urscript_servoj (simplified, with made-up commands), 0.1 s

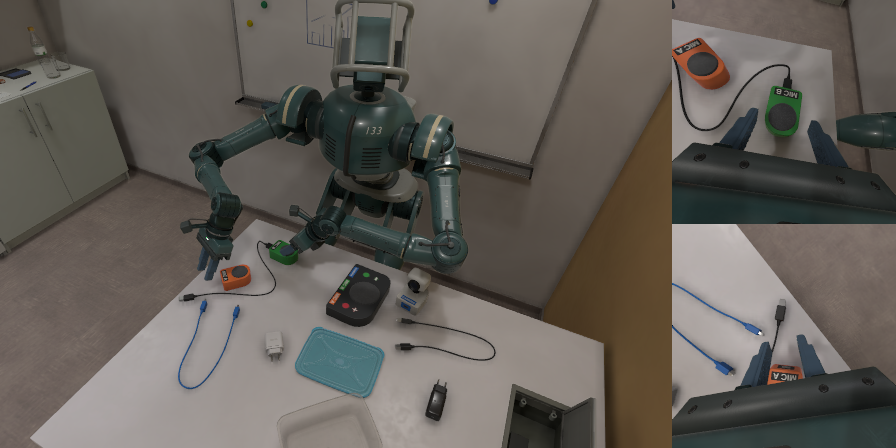R joints 60 45 -66 104 -136 91 78, 532 -245 72, 40 -19 -89, -43 -90 0, 36. L joints 64 26 -85 115 -107 52 -11, 326 -89 71, -7 -66 -74, -99 10 0, 70. Torso joints 241. Base. Camera 1086 403 907, -70 -32 -64, -44 90 3
right: servoj([1.0471, 0.7835, -1.1597, 1.8134, -2.3724, 1.5828, 1.3532])
right: rq_move(171)
left: servoj([1.1091, 0.4558, -1.4858, 2.0116, -1.8738, 0.9111, -0.1858])
left: rq_move(92)
set_torso([0.241])
set_base([0.000, 0.000, 0.0000])

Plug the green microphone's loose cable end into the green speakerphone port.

right: servoj([1.0661, 0.6525, -1.1632, 1.6149, -2.4362, 1.6600, 1.5431])
